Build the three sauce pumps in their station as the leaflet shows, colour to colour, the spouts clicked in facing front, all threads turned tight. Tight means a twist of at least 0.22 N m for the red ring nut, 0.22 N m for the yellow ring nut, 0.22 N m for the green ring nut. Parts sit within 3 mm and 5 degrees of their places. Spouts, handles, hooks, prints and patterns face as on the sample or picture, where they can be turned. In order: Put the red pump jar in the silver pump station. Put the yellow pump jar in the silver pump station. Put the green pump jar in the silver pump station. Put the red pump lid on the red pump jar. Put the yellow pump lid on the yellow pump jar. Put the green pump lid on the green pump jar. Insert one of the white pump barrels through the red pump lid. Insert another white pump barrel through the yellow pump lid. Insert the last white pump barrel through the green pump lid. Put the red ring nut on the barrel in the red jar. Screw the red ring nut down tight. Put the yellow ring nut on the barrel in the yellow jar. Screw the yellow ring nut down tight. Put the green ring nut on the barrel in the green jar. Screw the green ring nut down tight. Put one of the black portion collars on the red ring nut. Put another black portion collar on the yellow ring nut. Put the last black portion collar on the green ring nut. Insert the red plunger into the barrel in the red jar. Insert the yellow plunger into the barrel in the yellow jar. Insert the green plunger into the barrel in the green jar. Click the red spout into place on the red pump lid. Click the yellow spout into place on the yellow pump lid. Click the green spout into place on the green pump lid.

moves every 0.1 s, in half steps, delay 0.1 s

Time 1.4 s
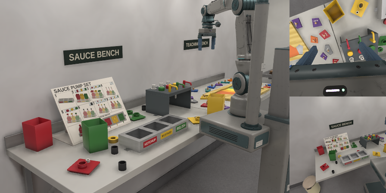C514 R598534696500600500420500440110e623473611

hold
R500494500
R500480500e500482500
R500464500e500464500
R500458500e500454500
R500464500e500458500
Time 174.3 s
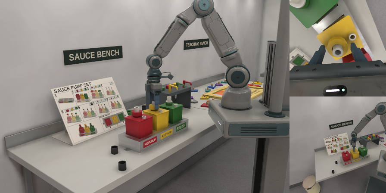C514 R511598597500600499540499409066e571475608

R500500500500386500500
R500500500500386500500
R500500500500386500500e497508538
R500500500500388500500
R500500500500388500500
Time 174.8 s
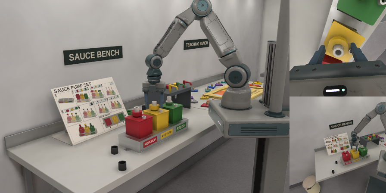C514 R511598597500600500600500497066e570477619

R500500500500386500500
R500500500500386500500
R500500500500386500500e498518548
R500500500500386500500
R500500500500388500500
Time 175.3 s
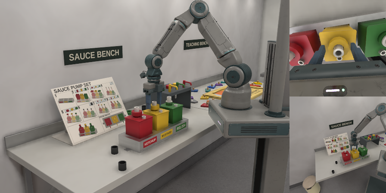C514 R511598596500600500563500578066e569480627

R500500500500400500500
R502500500500418500500
R502500500498452500500
R500500500498482500500
R498500498500498500500
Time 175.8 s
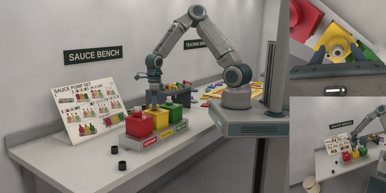C514 R511598597500600499499501600066e569485637

hold
R500500500
R502500500500500500480
hold
R500500500
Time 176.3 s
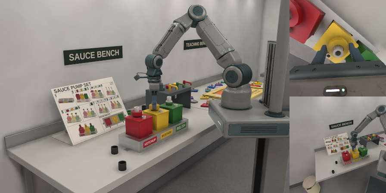C514 R511598596500600500499500600051e569485636

R500500500500500500492
R500500500500506500500
R500500500500530500492
R500502500500560500500
R500502500500586500500
R500502500500602500500
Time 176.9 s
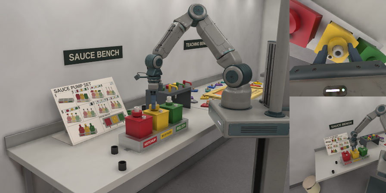C514 R511598597500600500520500598051e569483634

R500502500500608500500
R500502500500608500500
R500502500500608500500
R500502500500610500500
R500502500500610500500
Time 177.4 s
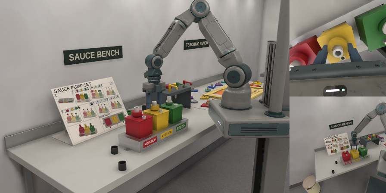C514 R512598597500600499595500533051e570478621

R498502500500608500500
R498502500502608500500
R498502500502608500500
R500502500500610500500
R500502500500610500500
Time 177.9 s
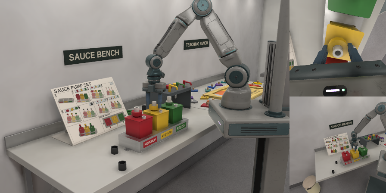C514 R512598597500600500580500440051e570475611

R500502500500608500500
R500502500500608500500
R500502500500608500500e500498478
R500502500500610500500
R500502500500610500500
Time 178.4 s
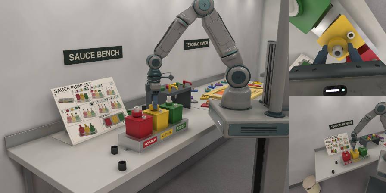C514 R512598597500600500495500400051e571474604

R500502500500606500500
R500502500500596500500
R500502500500582500500
R500502500500562500500
R500500500500544500500
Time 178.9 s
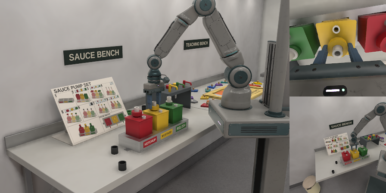C514 R511599597500600500426500433051e571474599

R500500500500524500500
hold
hold
R500500500500510500500
R500500500500518500500
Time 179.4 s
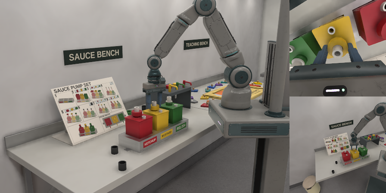C514 R512599597500600500413500450051e571474598

R498500500500524500500
R498500500500522500500
R498502500500516500500
hold
hold
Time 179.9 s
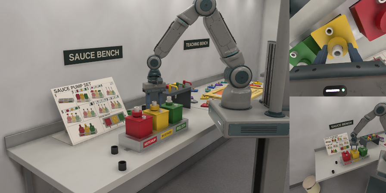C514 R512599597500600500407500464051e570474596

R498502500500512500500
R498502500498522500500
R500500498498518500500
hold
R498500498500502502504
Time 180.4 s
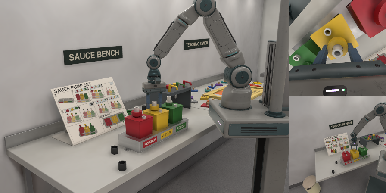C514 R512599597501600500403500474050e570474596

hold
hold
hold
hold
R500500498500510500500
R500500498500520500500
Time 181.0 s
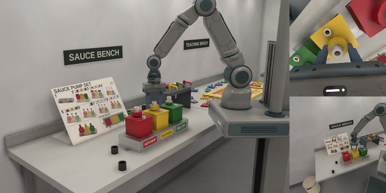C514 R512599597500600500403500475050e570474596

R500500498500524500500
R500500500500524500500
R498500500500518500500
hold
hold
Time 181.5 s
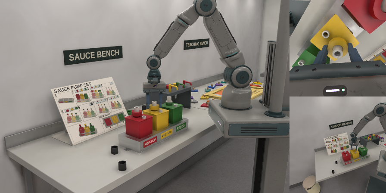C514 R512599597501600500401501489050e570474594

R500500500500492502500
R500500502500480502500
R500500500500480500500
R500500500500490500522
hold
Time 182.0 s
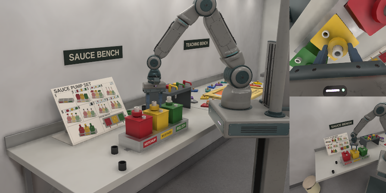C514 R511599597500600500402500479059e570474595

hold
hold
R500498500
R500488500
R500474500
R500458500
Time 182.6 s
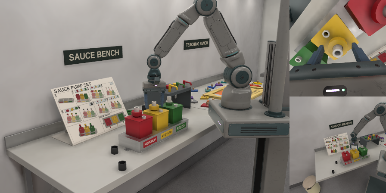C514 R511597597500600500402500479072e571474595

R500450506
R491468537
R481496573500498500500
R475524592500496500500
R475538596500496500500
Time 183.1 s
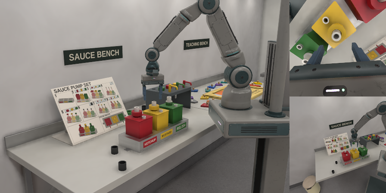C514 R508592609500600500403500477072e573473600

R477542595500496500500
R473542594500496500500
R469540592500496500500e454536555
R467540592500496500500
R465538592
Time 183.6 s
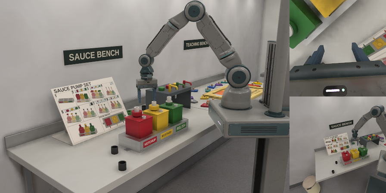C514 R501602633500600500404500473072e560482612

R463536592502498502500
R461534591502496502500
R459532591
R457532591500498500500
R455532591500498500500
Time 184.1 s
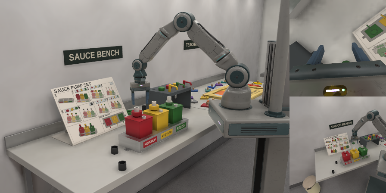C514 R492610654500600500404500471072e552492623

R455530591
R455530591502498500500
R455530589502496502500
R456532585
R460532577500498500500
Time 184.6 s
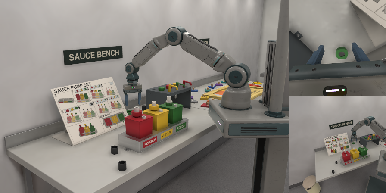C514 R480618678500600500405500469072e544510637

R467532564500498500500
R477530544
R484526527
R493516512
R498506504
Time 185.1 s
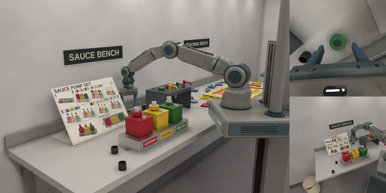C514 R473626690500600500405500468072e539528646

hold
hold
R500520500
R500540500
R502548500
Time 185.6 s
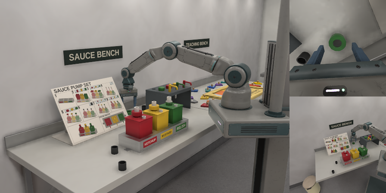C514 R473629690500600500405500468072e539530646

R500540500
R502524500
hold
R500500500
R500500500500500500473
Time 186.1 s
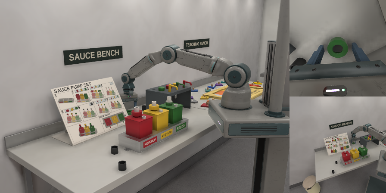C514 R474636691500600500405500468072e538535647

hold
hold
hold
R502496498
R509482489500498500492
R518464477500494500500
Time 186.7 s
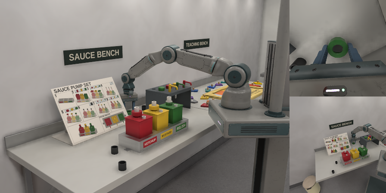C514 R474636690500600500405500468050e538533646

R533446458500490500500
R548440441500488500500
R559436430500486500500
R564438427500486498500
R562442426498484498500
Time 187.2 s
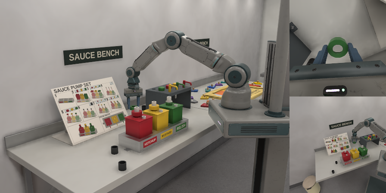C514 R483623679499600500408499460051e544513640

R562444426498484498505
R563442429500484500492
R564440427500484500500e561422460
R562442426500484498500
R561442428498484498504
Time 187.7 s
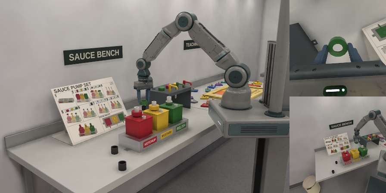C514 R501606658499600500416499446050e561486627

R561442428498484498500
R562442426500484500500
R562442426500484500500
R562442426500486498500
R563444429498486498500
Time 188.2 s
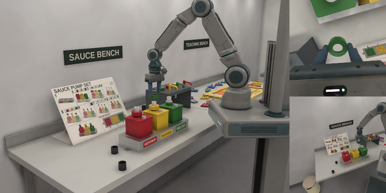C514 R517591640499600501424500434050e580471614

R561450428498484498500
R557468432498484500500
R551490440500486500500
R533512460
R515526481500496498500
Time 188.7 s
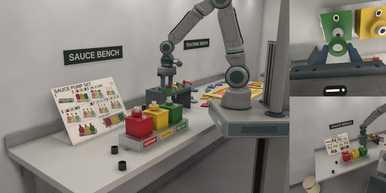C514 R532583622499600500434500425050e595465605

R504522494
hold
hold
hold
hold
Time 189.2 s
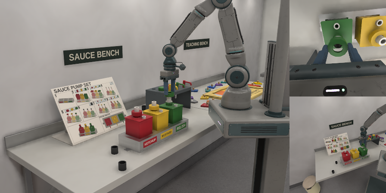C514 R533587621500600500434500425050e594465605

hold
R500508500
R498516500
R498520500498500500500
R500520500
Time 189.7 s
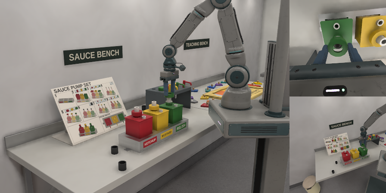C514 R533588621500600500434500425050e592466606

R500518500
R500516500
R500514500
R500514500
R500514500
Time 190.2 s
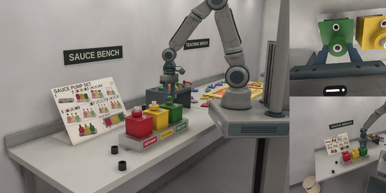C514 R533593621500600499434500425050e589467607

R500514500
R500510500
hold
hold
R502502500500528500500
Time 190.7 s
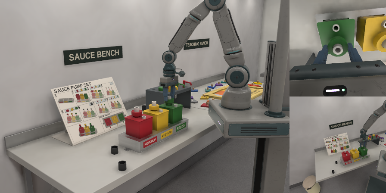C514 R533595621500600499434500425050e586468608

R502502500500560500500
R502502500500584498500
R500502500500594498500
R500502500500602500500
R500502500500602500500
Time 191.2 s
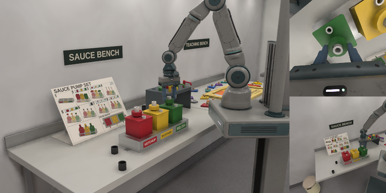C514 R533595621500600499405500468050e586468606

R500500500500602498500
R500500500500602498500
R500500500500604500500
R500502500500602500500
R500500500500602500500
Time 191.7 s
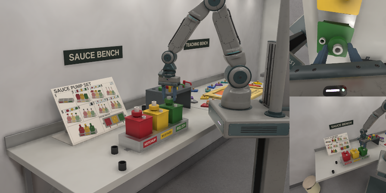C514 R533596621500600499417501556050e585468602

R498500500500602498500
R498500500500602498500
R498500502500600498500
R500502502500590500500
R500502500500574500516e498500496
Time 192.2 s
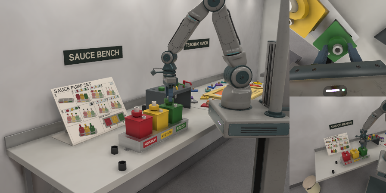C514 R533596621501600499493501600050e583468598

R502500498500544500500
R500500500
hold
R500500500500494500500
R500500500500468500500
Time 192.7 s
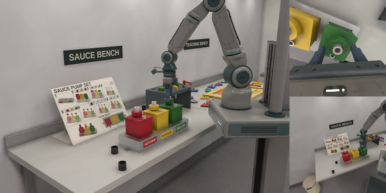C514 R533596621500600499527501596066e583468598

R500502500500438500500
R500502500500410500500
R500502502500394500500
R500502502500388502500
R500502500498386502500
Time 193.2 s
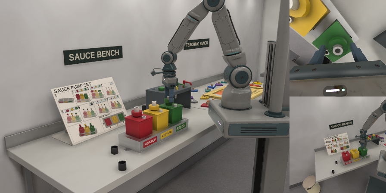C514 R533596621501600500469501595066e583468600

R502502498500386500500
R500502500500386500500
R500502500500386500500
R500502500500386500500
R500500500500386500500
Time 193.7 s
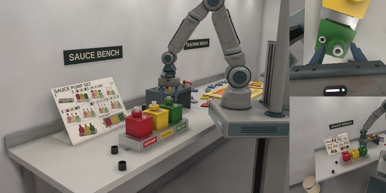C514 R533597621500600500401501514066e584468605

R500500500498386500500
R500500500498386502500
R502500500500386502500
R502500500500386500500
R500500500500386500500e504502524
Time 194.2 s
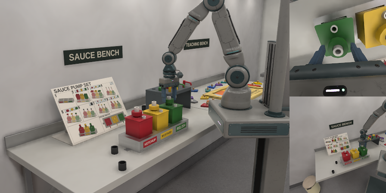C514 R533597621500600499429499429066e585468608

R498500500500386500500
R500500500500386500500
R500500500500386500500
R500500500500386500500
R500500500500386500500
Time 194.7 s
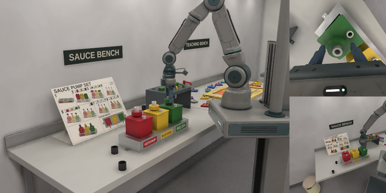C514 R533597621500600500533499406066e587468614

R500500500500386500500
R500500500498386500500
R500500500498388500500
R500500500500388502500
R500500500500386502500e508504531
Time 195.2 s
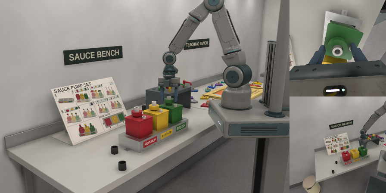C514 R533597621501600499595499469066e588469619

R500500500500386500500
R500500502500386500500
R500500500500386500500
R502500498498388500500
R500500500498400500500
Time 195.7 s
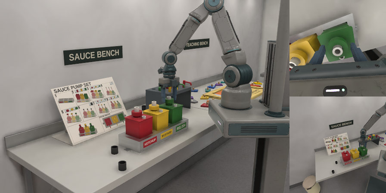C514 R533597621500600500576500565066e589470626

R500500500500418500500
R500500500500452500500
R500500500500482500500
hold
hold
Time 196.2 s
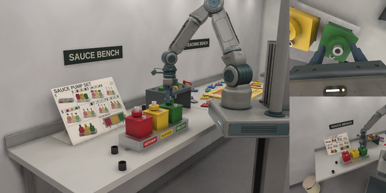C514 R533597621501600499527500596066e590472632

R500500498500500500480
hold
R500500500
hold
R500500500500506500500
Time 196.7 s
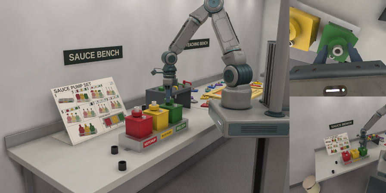C514 R533597621501600499527500596051e590472632

R500500500500532500492
R500500500500564500500
R500502500500590500500
R500502500500606500500
R500502500500612500500
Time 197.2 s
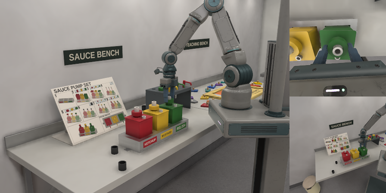C514 R533597621500600499576500565050e589470626

R500502500500614500500
R500502500500614500500
R500502500500614500500
R500502500500614498500
R502502500500614498500
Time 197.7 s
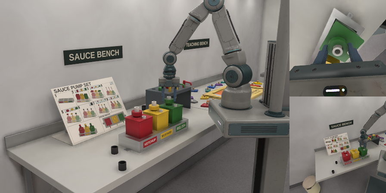C514 R533597621500600499595500469050e587469619

R502502500500614498500
R502502500500614498500
R500502500500614498500
R500502500500614498500
R500502500500614498500
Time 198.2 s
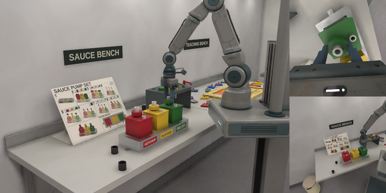C514 R533597621500600499523499403050e586468613

R500502500500614500500
R500502500500614500500
R500502500500614500500
R500502500500614500500
R500502500500614498500e497502490
